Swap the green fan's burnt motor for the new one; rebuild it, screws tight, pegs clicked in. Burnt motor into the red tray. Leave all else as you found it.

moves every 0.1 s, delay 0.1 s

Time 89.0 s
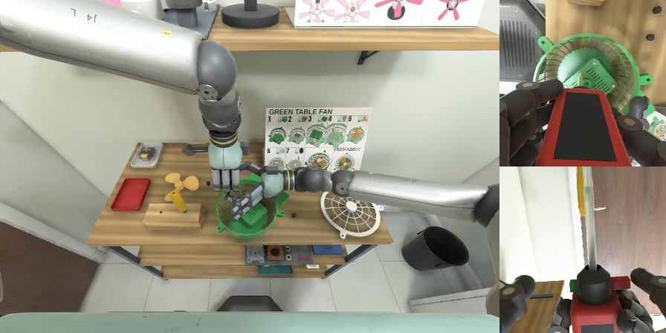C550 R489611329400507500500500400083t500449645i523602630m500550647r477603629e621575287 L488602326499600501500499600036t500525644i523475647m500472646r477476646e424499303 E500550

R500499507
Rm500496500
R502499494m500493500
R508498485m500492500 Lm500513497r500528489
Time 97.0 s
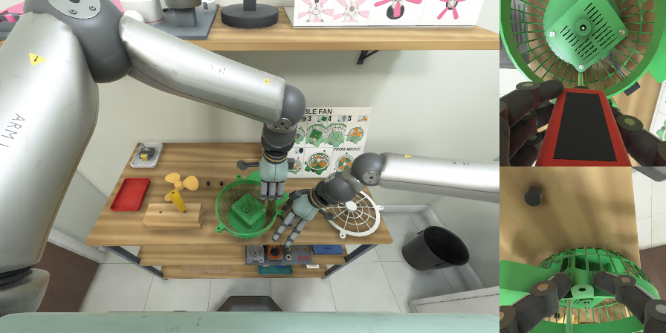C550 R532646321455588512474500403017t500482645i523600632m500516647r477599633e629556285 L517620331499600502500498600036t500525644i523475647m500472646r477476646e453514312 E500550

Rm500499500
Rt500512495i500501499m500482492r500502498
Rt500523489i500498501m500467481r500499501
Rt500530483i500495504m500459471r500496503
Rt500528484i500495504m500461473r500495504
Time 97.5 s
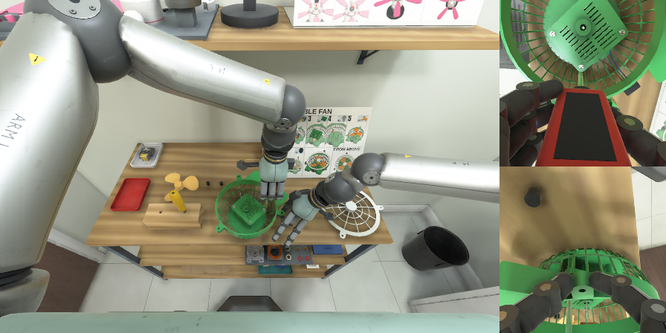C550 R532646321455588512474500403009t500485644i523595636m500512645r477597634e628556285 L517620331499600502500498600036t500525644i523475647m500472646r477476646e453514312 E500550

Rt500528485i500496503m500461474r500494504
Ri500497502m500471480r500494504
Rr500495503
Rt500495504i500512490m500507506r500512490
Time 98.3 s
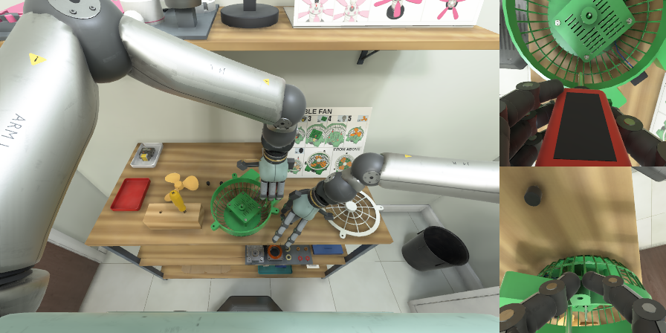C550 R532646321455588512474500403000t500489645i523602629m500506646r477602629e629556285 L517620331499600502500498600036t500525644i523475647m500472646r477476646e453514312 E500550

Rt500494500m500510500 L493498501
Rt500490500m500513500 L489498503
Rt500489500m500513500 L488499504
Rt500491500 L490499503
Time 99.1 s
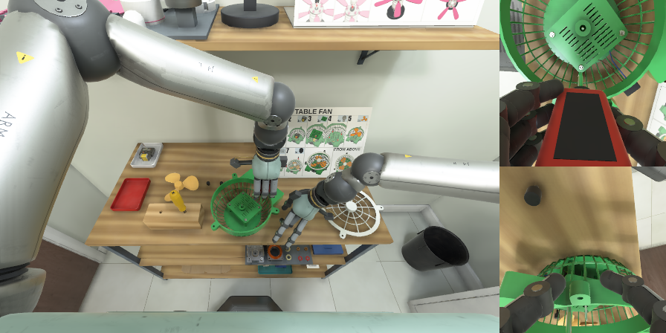C550 R532646321455588512474500403030t500475645i523603629m500523646r477603629e629556285 L513620333499600502500498600036t500525644i523475647m500472646r477476646e449514312 E500550

hold
R494500501
R490500503
R488501503
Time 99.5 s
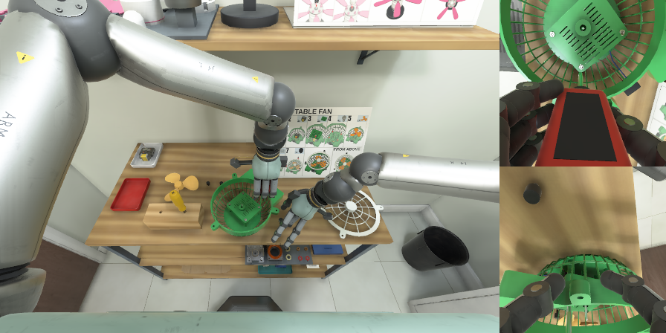C550 R530646322455588512474500403030t500475645i523603629m500523646r477603629e627556287 L513620333499600502500498600036t500525644i523475647m500472646r477476646e449514312 E500550

R488501503
R489501503
R490500503
R493500501
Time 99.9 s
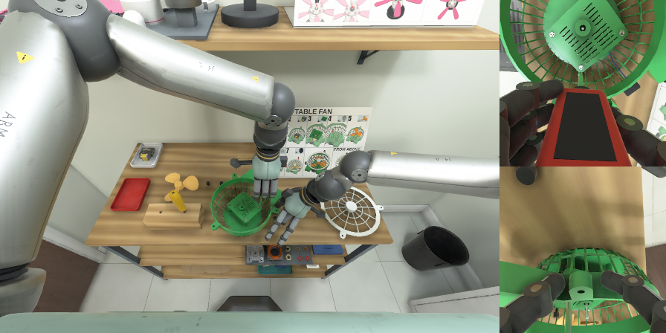C550 R526647324455588512474500403030t500475645i523603629m500523646r477603629e624558291 L513620333499600502500498600036t500525644i523475647m500472646r477476646e450514312 E500550

hold
hold
R498499500t500501500m500499500
R497499500t500504500m500495500
hold
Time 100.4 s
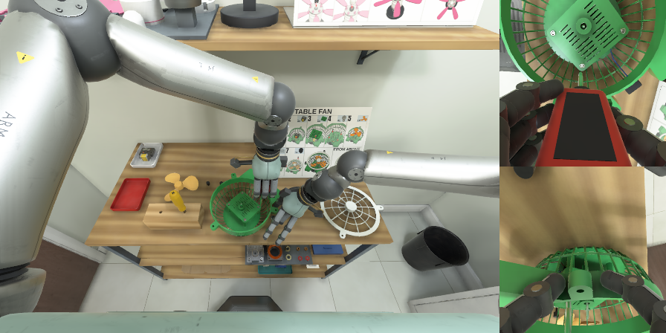C550 R525647324455588512474500403029t500476645i523603629m500523646r477603629e623558291 L513620333499600502500498600036t500525644i523475647m500472646r477476646e449514312 E500550

Rt500504500m500495500
Rt500504500m500495500
Rt500504500m500495500
Rt500499500m500495500
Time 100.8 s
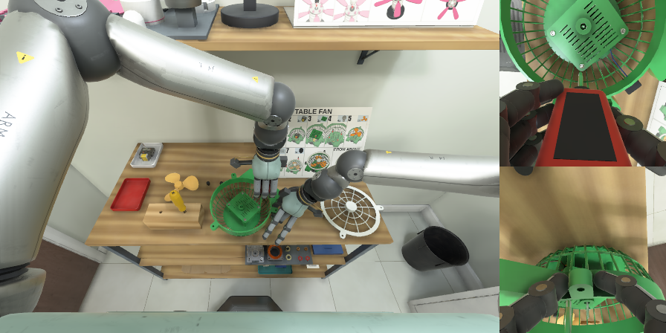C550 R524647324455588512474500403018t500480645i523603629m500516647r477603629e623558291 L513620333499600502500498600036t500525644i523475647m500472646r477476646e450514312 E500550

Rt500500501m500499500 L498498499
Rt500511496i500497503m500484493r500498501 L495501499
Rt500523490i500494505m500469482r500496504 L492503499
Rt500531483i500494505m500459472r500494505 L494505499
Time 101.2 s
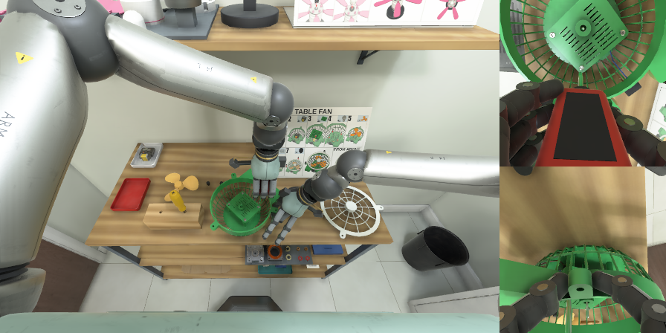C550 R524647324455588512474500403015t500481645i523602630m500514646r477601631e623558291 L512621333499600502500498600036t500525644i523475647m500472646r477476646e449514312 E500550

Rt500529484i500494505m500460473r500494505 L497504500501500499500
Rt500529484i500494505r500494505 L499504499
Ri500494505r500494505 L499504498
Rt500528485i500493505r500493505 L499503498
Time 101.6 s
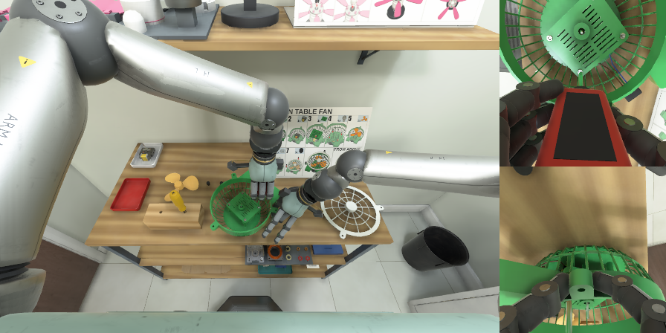C550 R525647324455588512474500403013t500483644i523593637m500513646r477594637e623558291 L511624333499600502500498600036t500525644i523475647m500472646r477476646e448515313 E500550

L499504499
L499505499
Ri500498501r500497502 L499506499t500457475r500529487
hold
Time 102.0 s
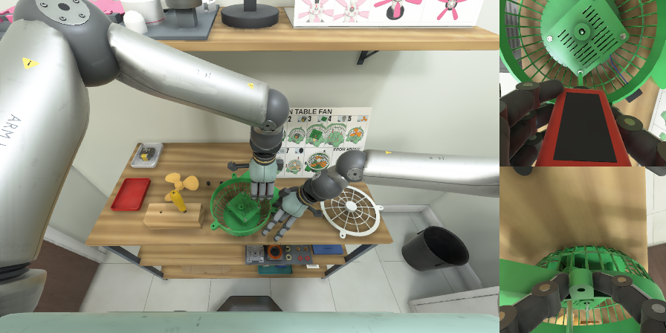C550 R525647324455588512474500403013t500483644i523588640m500513646r477588640e623558292 L511624333499600502500498600036t500525644i523475647m500472646r477476646e448516314 E500550

Ri500498501
Ri500497502
Lt500457474i500527490m500518494r500525491
hold
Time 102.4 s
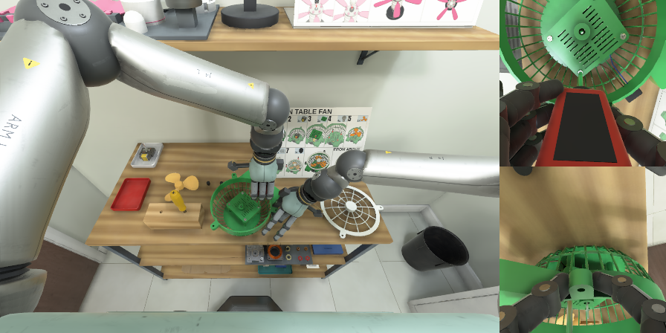C550 R525647324455588512474500403013t500483644i523586642m500513646r477587641e623558292 L511624333499600502500498600035t500525644i523475647m500472646r477476646e448516314 E500550

hold
Ri500501499
hold
Ri500500499
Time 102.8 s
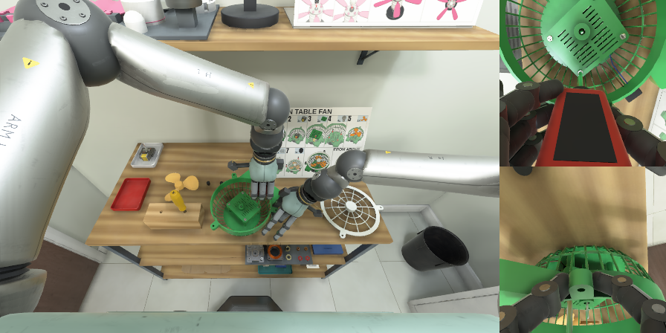C550 R525647324455588512474500403013t500483644i523585642m500513646r477587641e623558292 L511623333499600502500498600035t500525644i523475647m500472645r477476646e448516314 E500550

Ri500498501
Ri500496502
Ri500495502
hold
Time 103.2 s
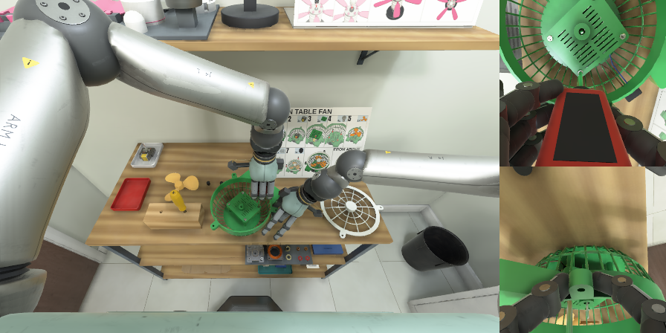C550 R525647324455588512474500403013t500483644i523582644m500513646r477587641e623558292 L511623334499600502500498600035t500525644i523475647m500472645r477476646e448516314 E500550

Ri500497501
hold
hold
hold
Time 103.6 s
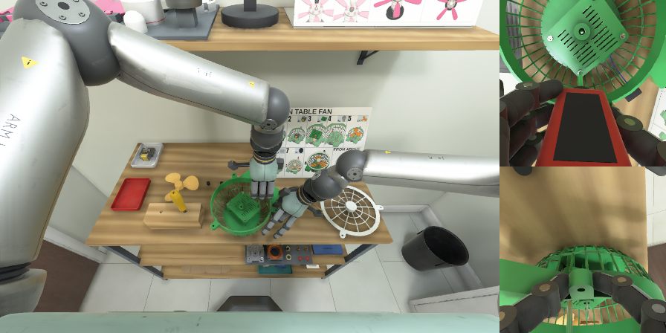C550 R525647325455588512474500403013t500483644i523579644m500513646r477587641e623558292 L511623334499600502500498600035t500525644i523475647m500472645r477476646e448515314 E500550

hold
hold
hold
hold
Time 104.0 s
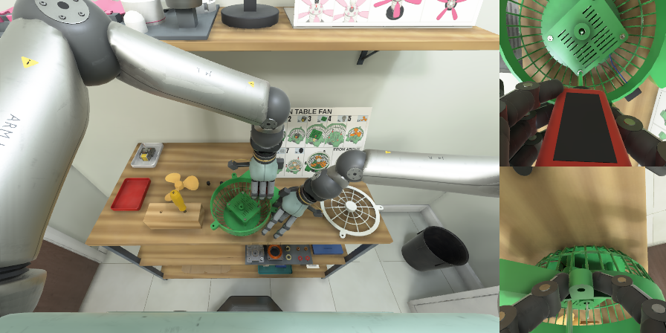C550 R525647325455588512474500403013t500483644i523579644m500513646r477587641e623558292 L511623334499600502500498600035t500525644i523475647m500472645r477476646e448515314 E500550

hold
hold
hold
hold
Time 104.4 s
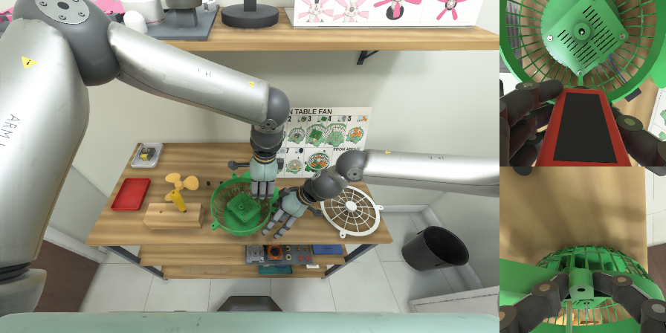C550 R525647324455588512474500403013t500483644i523579644m500513646r477587641e623558292 L511623334499600502500498600035t500525644i523475647m500472645r477476646e448515314 E500550

hold
hold
hold
hold
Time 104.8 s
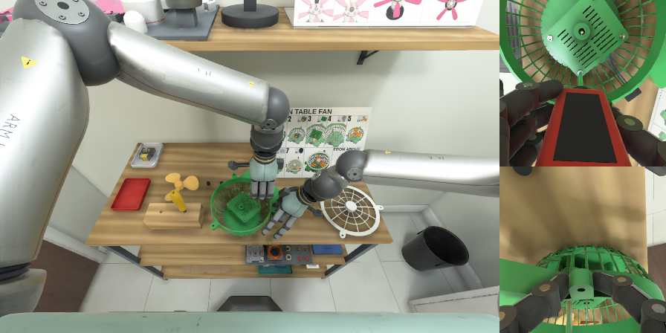C550 R525647324455588512474500403013t500483644i523579644m500513646r477587641e623558292 L511623334499600502500498600035t500525644i523475647m500472645r477476646e448515314 E500550

hold
hold
hold
hold
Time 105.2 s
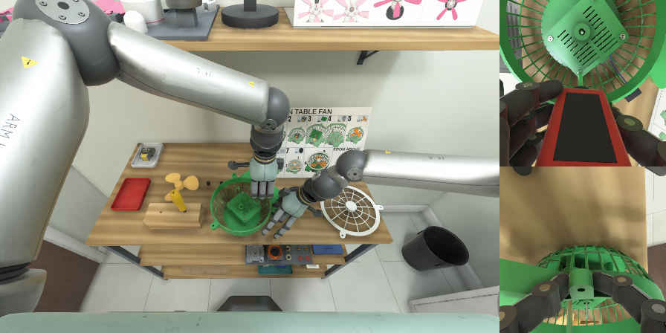C550 R525647324455588512474500403013t500483644i523579644m500513646r477587641e623558292 L511623334499600502500498600035t500525644i523475647m500472645r477476646e448515314 E500550

hold
hold
hold
hold
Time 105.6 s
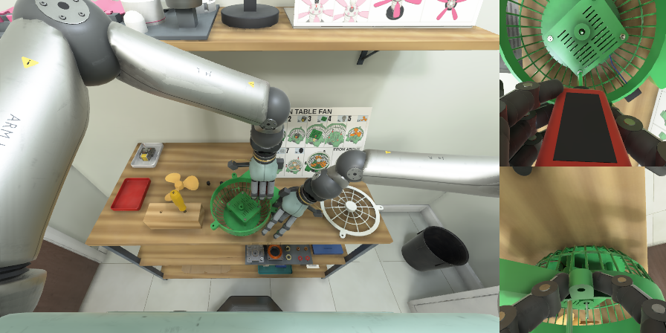C550 R525647324455588512474500403013t500483644i523579644m500513646r477587641e623558292 L511623334499600502500498600035t500525644i523475647m500472645r477476646e448515314 E500550

hold
hold
hold
hold
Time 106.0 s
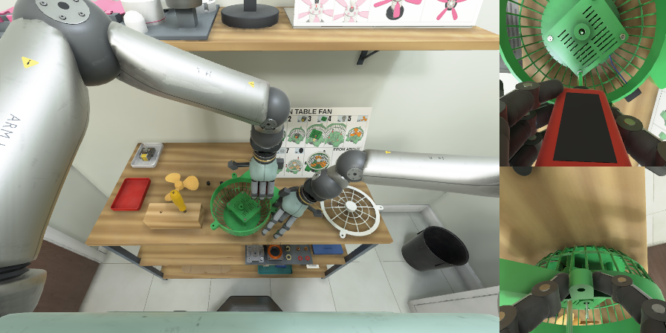C550 R525647324455588512474500403013t500483644i523579644m500513646r477587641e623558292 L511623334499600502500498600035t500525644i523475647m500472645r477476646e448515314 E500550

hold
hold
hold
hold
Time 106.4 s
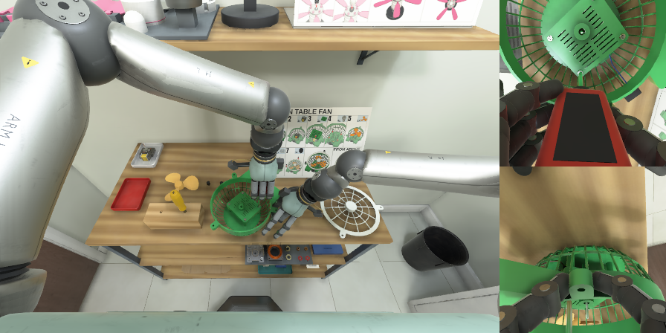C550 R525647324455588512474500403013t500483644i523579644m500513646r477587641e623558292 L511623334499600502500498600035t500525644i523475647m500472645r477476646e448515314 E500550

hold
hold
hold
L499503499
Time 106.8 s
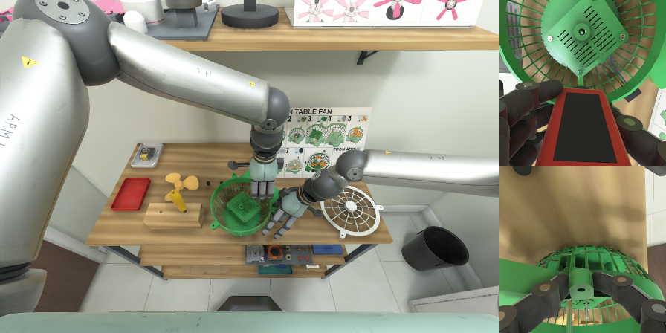C550 R525647324455588512474500403013t500483644i523579644m500513646r477587641e623558292 L511623334499600502500498600035t500525644i523475647m500472645r477476646e448515314 E500550

L499497499
L499491499
L498485500
L491485506
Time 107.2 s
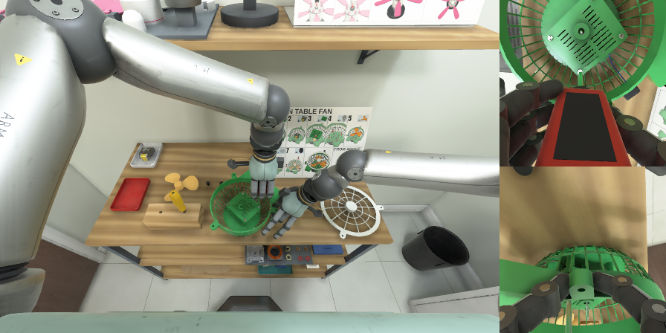C550 R524647324455588512474500403013t500483644i523579644m500513646r477587641e623558291 L511621333499600502500498600035t500525644i523475647m500472645r477476646e448514312 E500550

L483489514
L474494525
L469498531e486499500
L474503525
